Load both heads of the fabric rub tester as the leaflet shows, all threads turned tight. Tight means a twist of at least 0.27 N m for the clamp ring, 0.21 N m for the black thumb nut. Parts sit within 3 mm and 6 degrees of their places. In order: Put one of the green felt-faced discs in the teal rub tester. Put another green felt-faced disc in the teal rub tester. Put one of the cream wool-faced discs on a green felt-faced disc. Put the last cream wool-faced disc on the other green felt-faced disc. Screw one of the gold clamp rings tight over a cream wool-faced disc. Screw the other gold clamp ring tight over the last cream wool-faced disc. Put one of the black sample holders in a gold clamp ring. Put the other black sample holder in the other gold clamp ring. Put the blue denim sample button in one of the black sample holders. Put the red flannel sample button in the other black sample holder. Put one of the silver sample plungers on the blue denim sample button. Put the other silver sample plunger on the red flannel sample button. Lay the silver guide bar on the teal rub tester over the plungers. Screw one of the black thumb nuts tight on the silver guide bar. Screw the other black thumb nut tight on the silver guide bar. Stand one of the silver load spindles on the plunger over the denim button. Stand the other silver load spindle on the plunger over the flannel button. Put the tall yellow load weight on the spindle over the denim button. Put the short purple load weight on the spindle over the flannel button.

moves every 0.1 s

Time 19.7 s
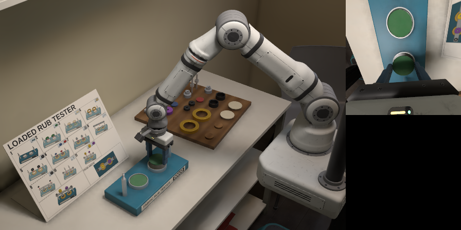C535 R488779572500600500419500559060e546647570

R499506500
R498512500
R499513500
R500509500
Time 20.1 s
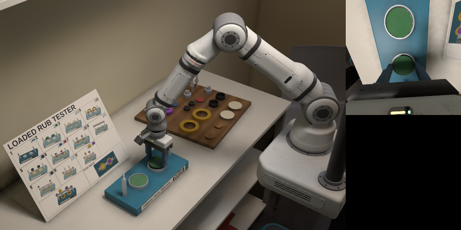C535 R488782572500600500419500559060e544650571

R500505500
R500503500
hold
hold
R500501500500500500510
